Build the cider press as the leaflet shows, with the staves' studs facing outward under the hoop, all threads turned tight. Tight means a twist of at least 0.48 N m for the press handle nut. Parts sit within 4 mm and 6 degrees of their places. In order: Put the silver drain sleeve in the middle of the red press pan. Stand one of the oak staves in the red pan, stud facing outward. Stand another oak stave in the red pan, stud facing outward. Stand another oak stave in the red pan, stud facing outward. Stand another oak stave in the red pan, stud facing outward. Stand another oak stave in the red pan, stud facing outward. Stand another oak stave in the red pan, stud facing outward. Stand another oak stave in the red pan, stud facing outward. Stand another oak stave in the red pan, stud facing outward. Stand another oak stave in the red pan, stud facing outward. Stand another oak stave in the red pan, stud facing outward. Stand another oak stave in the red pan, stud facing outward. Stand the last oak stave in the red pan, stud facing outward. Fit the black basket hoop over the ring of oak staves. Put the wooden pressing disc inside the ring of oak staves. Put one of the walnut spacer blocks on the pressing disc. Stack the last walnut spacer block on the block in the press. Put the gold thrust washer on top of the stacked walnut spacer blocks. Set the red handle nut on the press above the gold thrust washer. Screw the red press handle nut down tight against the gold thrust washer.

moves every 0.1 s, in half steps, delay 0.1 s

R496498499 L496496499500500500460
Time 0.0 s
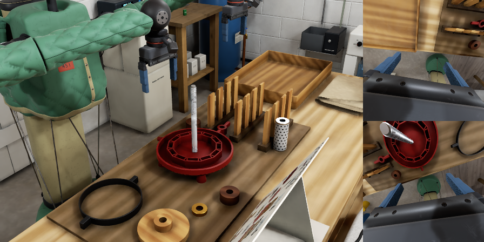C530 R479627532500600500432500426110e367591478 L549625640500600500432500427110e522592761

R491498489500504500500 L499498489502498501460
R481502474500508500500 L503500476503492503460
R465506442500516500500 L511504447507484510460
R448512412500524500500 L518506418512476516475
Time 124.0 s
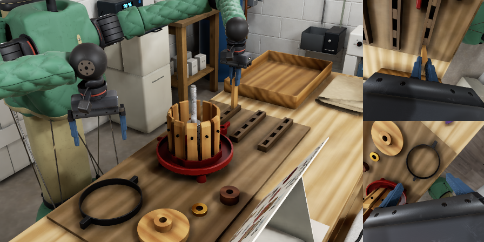C530 R443637469500600500402500481110e318603470 L547658603500600500419500559011e538600730

L492422483500478500500e502466465
L488428463500456500500
L485444446500432500500
L480456434500418500500e507458419
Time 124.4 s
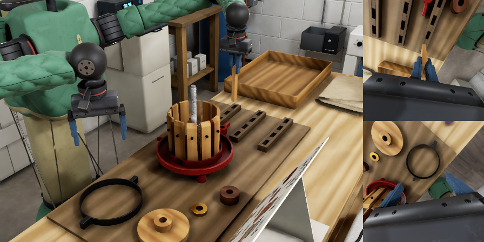C530 R443636470500600500402500481110e318603470 L545645599500600500410500544011e538594726

L479460429500414500500e504456416
L479458427500410500500e502458413
L479458429498410499500e499460416
L479458429498410499500e495456415
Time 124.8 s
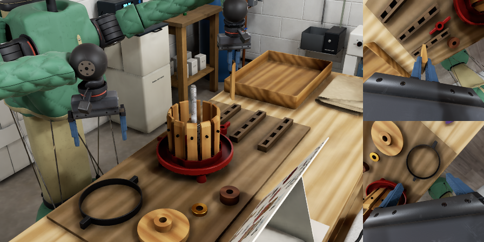C530 R443637469500600500402500481110e318603470 L542637584500600501401500483011e538585711

L479458429498408499500e492458412
L479460429500410500500e488458413
L479460427500408500500e484458410
L479460427498410499500e481458413
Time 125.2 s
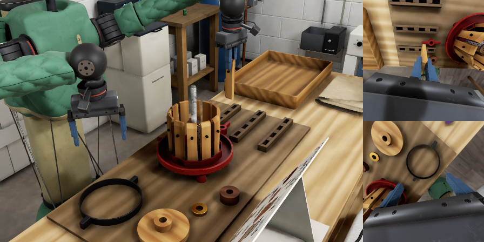C530 R443637469500600500402500481110e318603470 L537629569499600500433500426011e536575696

L481460430498410499500e479460415
L480458432499410498500e475460414
L481458430498408499500e470460410
L480460432498410499500e467464411
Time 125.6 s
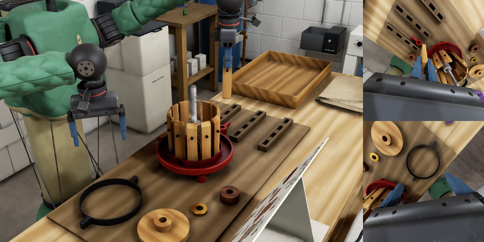C530 R443637469500600500402500481110e318603470 L533619551500600500501500400011e529562677

L482460432498410499500e463464410
L481460430500410500500e462468410
L481460430498408499500e458470407
L481466430499408498500e454472408
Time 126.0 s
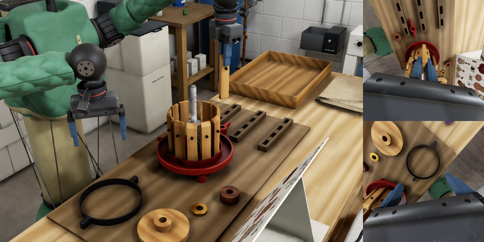C530 R443637469500600500402500481110e318603470 L529613538500600500555500417011e523555665

L480472432499410498500e454478408
L484492441498422499500e462490416
L488516455498438499500
L493558473500458500500
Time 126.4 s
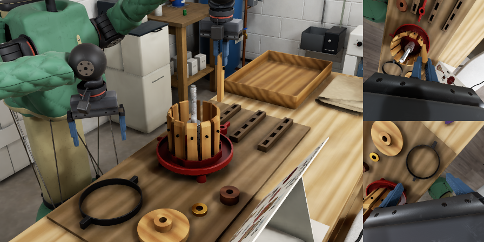C530 R443637469500600500402500481110e318603470 L525609522500600500596500471011e512548648

L496592484500474500500e509538455
L498614493500486500500e516546461
L499612498498492499500e505532460
L498598501e497522462
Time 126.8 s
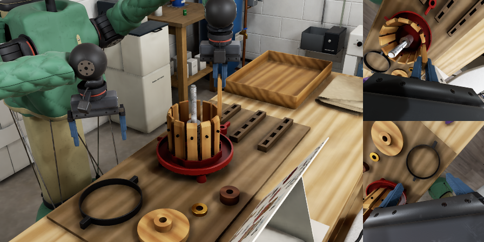C530 R443637469500600500402500481110e318602470 L524629518500600500599500488011e513553643

L495572503e494518463
L499546504500500500500e499520468
L499528504e502520471
hold
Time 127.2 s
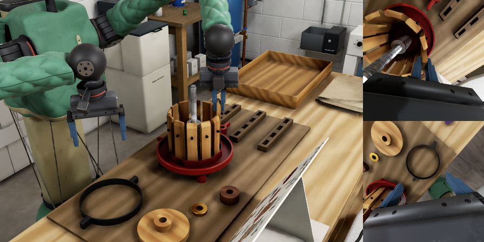C530 R443637469500600500402500481110e318603470 L524643517501600500599499489011e512553641

L501502504
hold
hold
hold
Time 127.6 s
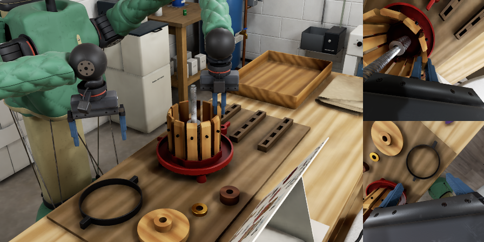C530 R443637469500600500402500481110e318602470 L524645517500600500599500489011e512553640

hold
hold
L500496506
hold
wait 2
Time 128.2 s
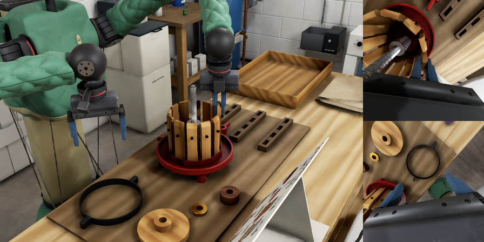C530 R443637469500600500402500481110e318602470 L524644518500600500599500489011e513553641

hold
L501502504
L501506504
L501508504
L499508504e498516477
L499510504e497514476
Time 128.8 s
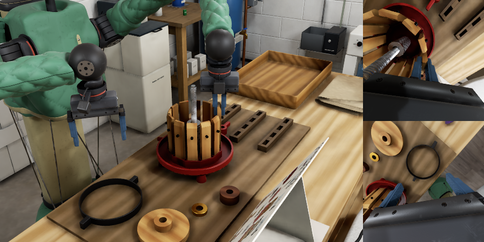C530 R443637469500600500402500481110e318602470 L524646518500600500599500489011e513553640

L499508502
L501508502
L501508504
L501510504
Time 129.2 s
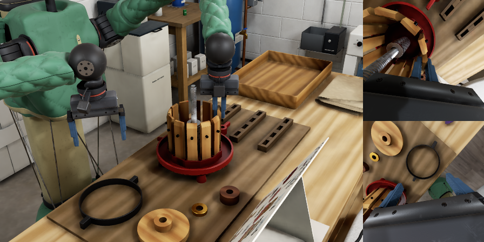C530 R443637469500600500402500481110e318602470 L524648518500600500599500489011e512554640

L499508504
L499508504
L499506504e498514477
L499504502
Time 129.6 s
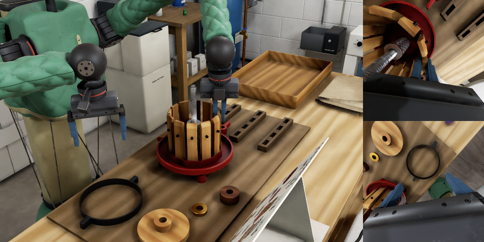C530 R443637469500600500402500481110e318602470 L524651518500600500599500489011e513554639

L499498502
hold
hold
hold
